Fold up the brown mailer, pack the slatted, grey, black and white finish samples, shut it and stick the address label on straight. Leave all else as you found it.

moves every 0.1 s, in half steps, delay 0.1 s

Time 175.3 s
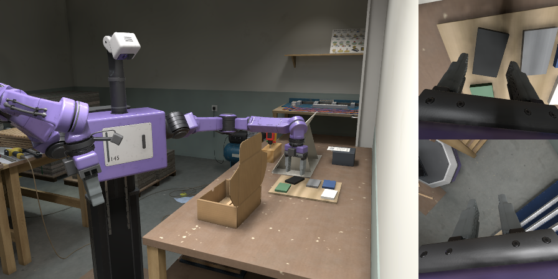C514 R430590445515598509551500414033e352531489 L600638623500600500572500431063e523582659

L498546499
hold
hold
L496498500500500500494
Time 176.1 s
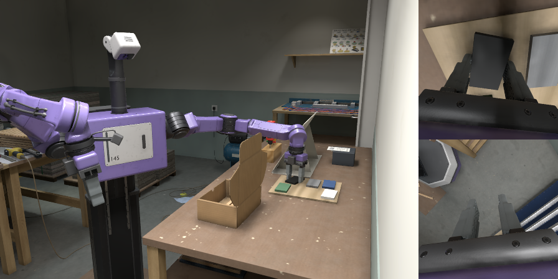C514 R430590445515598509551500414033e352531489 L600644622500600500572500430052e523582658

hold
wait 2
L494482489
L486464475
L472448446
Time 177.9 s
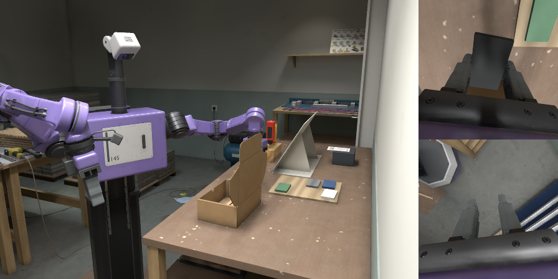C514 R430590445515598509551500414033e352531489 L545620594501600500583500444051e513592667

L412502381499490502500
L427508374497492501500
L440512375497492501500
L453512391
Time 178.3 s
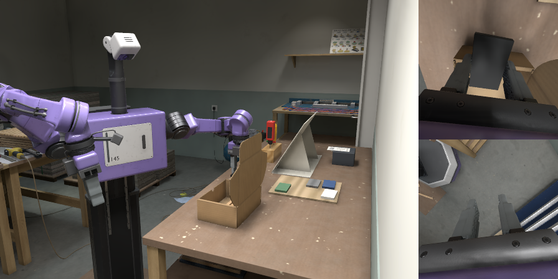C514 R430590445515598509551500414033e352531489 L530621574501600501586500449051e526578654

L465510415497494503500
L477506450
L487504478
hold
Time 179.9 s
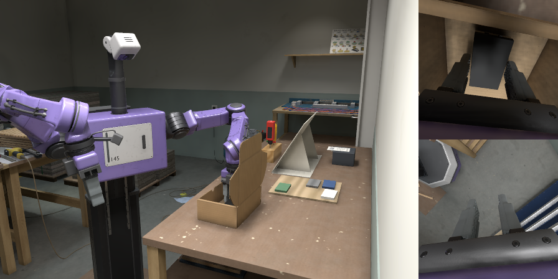C514 R430590445515598509551500414033e352531489 L525643560500600500588500452063e532567642

hold
L499478502
L499452502
L500412506500502500500
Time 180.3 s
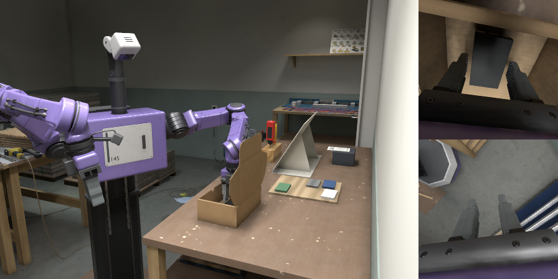C514 R430590445515598509551500414033e352531489 L525640560500600500588500452063e531567642

L503386514500506500500
L514376542501516498500
L530384572501526496500
L544410606502540494500
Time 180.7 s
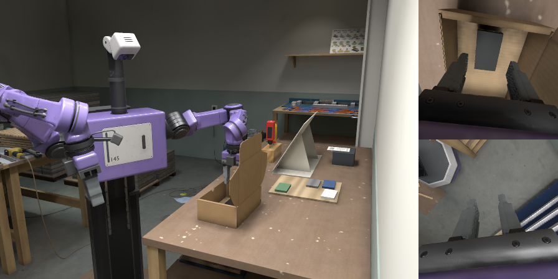C514 R430590444515598509551500414033e352532489 L527620565502600500584499445063e528571650

L556436625503548493531e451610571
L569458630505554493500e443586568
L585470628506556491500
L603480616506558490500
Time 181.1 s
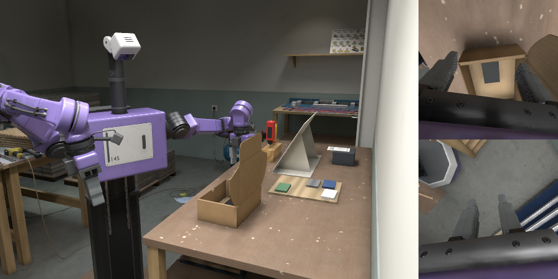C514 R430589445515598509551500414033e352531489 L539610586505600499563496422094e519588662

L618488605506558490500
L629494594506556490500
L636498586506556490500
L638502580506556490500
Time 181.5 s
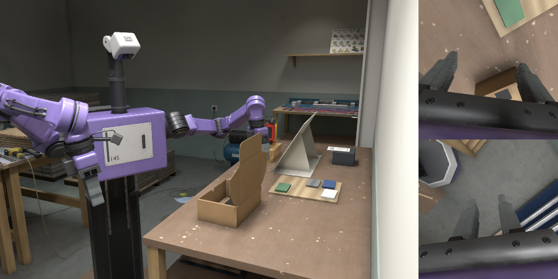C514 R430590445515598509551500414033e352531488 L561608602510599498533495406094e513589668

L640506575504556489500
L643516563504558489500
L645528547504558489500
L645546525504558489500
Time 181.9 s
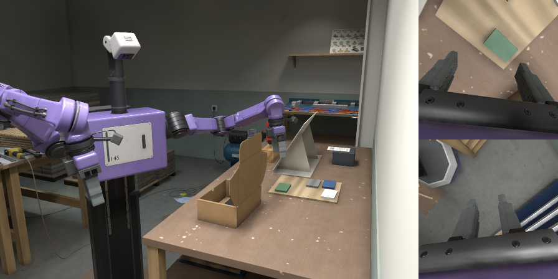C514 R430590445515598509551500414033e352531489 L585611613514599496499496400094e516585666

L644558505504558489500
L640566493503556488500
L630568487503552488500
L601564490502540490500
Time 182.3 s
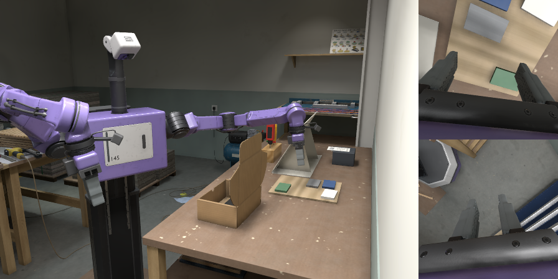C514 R430590445515598509551500414033e352531489 L609622612516598492466498406094e526577655

L569558495501526492500
L537538499500514494500
L514520501
hold
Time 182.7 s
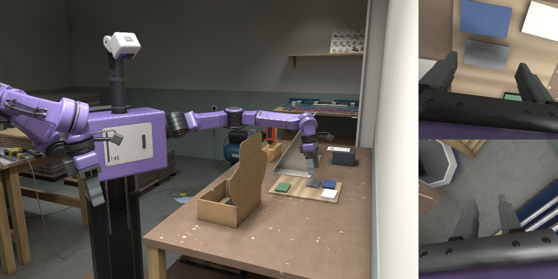C514 R430590445515598509551500414033e352531489 L619629611517598491455500411094e530572647

hold
hold
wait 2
L496498500
hold
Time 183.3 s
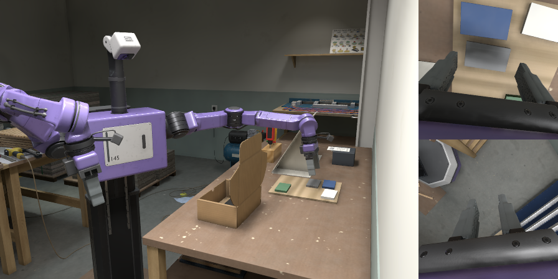C514 R430590445515598509551500414033e352531489 L619630611518598491455500411094e530572647

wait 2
L495530502
L497560503
L497578503
L497570501
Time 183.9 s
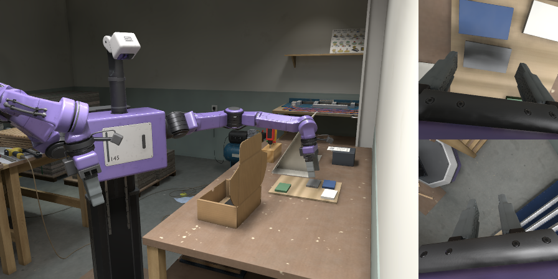C514 R430590445515598509551500414033e352531489 L618636611518598491455500411094e530573647

L497546501
hold
hold
hold
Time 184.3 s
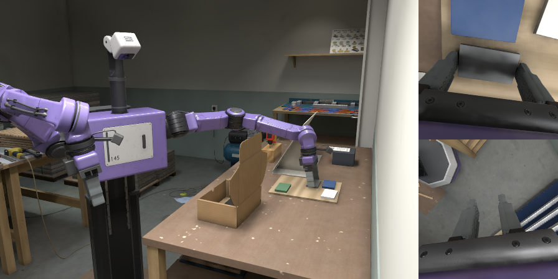C514 R430590445515598509551500414033e352531489 L619644611518598491455500411094e530574646

L497498501499500497494
hold
hold
L496500500500500500494
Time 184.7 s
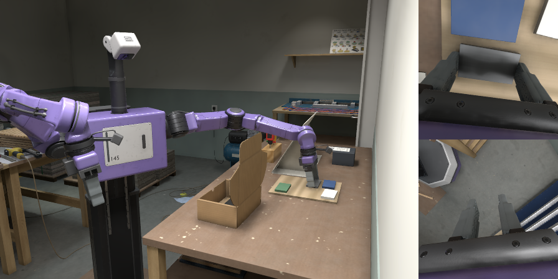C514 R430590445515598509551500414033e352531489 L619643611519598490455500411090e530574647

L496500500
hold
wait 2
L491478501500504500500
L477454499500514500500
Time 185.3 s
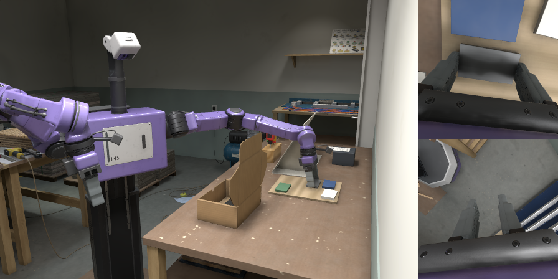C514 R430590445515598509551500414033e352531489 L618643611519598490455500411089e530574646

L441434492500542500500
L402430487500572500500
L368434480500598500500
L349442479500610500500e442546572
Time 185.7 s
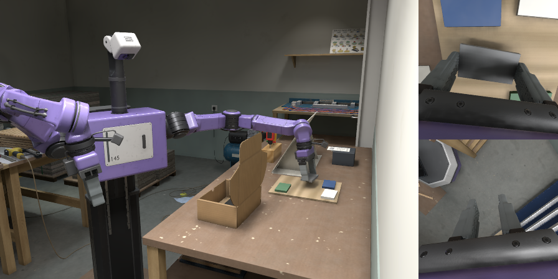C514 R430590445515598509551500414033e352531489 L608633610516598486432501427089e523581659

L338452479501612503500
L335462482501608503500
L332470485501600503500
L331476487501594503500
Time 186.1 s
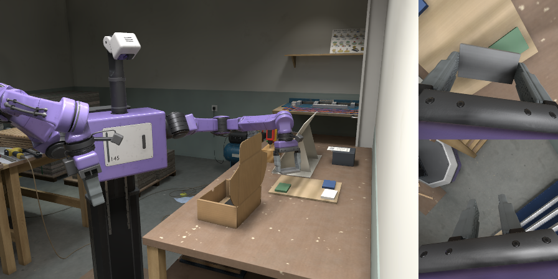C514 R430590445515598509551500414033e352531489 L581625606505598479401502483089e511587670

L330478484501590503500
L334480473501584503500
L349484447500566504500
L366486415500544504500
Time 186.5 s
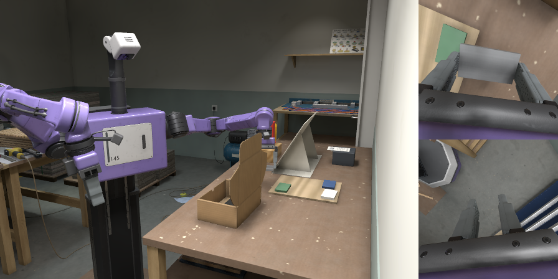C514 R430589445515598509551500414033e352531489 L553621603495598480406502534089e503588676

L387490389501524503500
L401492370
L413496360
L419498356
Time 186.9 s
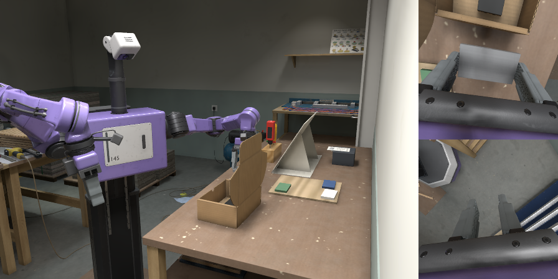C514 R430590445515598509551500414033e352531489 L534619584491598483412501548089e513586669

L427500353
L430502352
L433506353
L436508358
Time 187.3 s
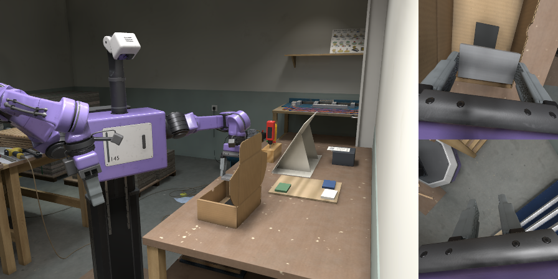C514 R430590445515599509551500414033e352531489 L522619558491598483412500548089e529572649

L447512378
L458516404497500503500e527462394
L475514443
L487508473
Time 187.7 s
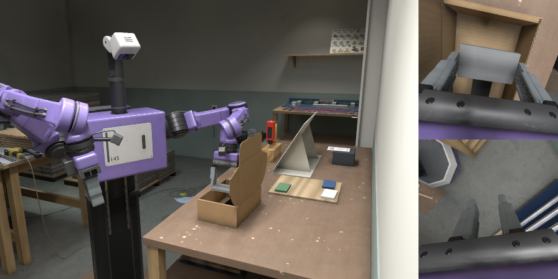C514 R430590444515598509551500414033e352531489 L514621538491598483412500548089e534563630

hold
hold
hold
hold
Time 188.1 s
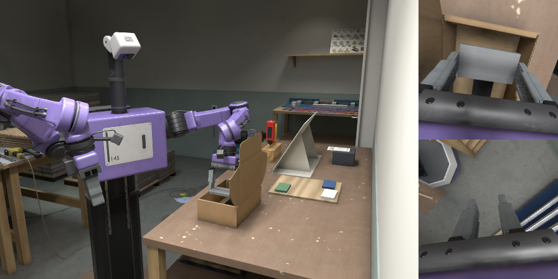C514 R430589445515598509551500414033e352531489 L513622536490598482412500548089e535563629

hold
hold
L499502502
hold
L499500502
